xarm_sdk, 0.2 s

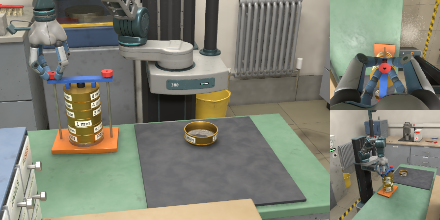R 404 -414 245, 0 0 -100, -71 71 0, 28, tips 0 -23 156, 21 0 157, 0 24 157, -24 0 157. Base. Camera 1612 -211 707, -89 10 -45, 11 99 0
arm.set_servo_cartesian([404.2, -414.0, 244.9, 179.9, 0.0, -135.2])
arm.set_gripper_position(147)
arm.move_thumb(0.0, -23.2, 156.3)
arm.move_index(21.5, 0.0, 156.9)
arm.move_middle(0.0, 23.6, 156.6)
arm.move_ring(-23.9, 0.0, 157.2)
base.move(0.0, 0.0, 0.0)

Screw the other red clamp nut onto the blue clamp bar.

arm.set_servo_cartesian([404.1, -413.1, 245.8, 179.9, 0.0, -132.9])
arm.set_gripper_position(144)
arm.move_thumb(0.0, -23.7, 156.3)
arm.move_index(22.5, 0.0, 156.4)
arm.move_middle(0.0, 25.1, 156.6)
arm.move_ring(-24.4, 0.0, 157.2)
base.move(-0.1, 0.0, 0.0)
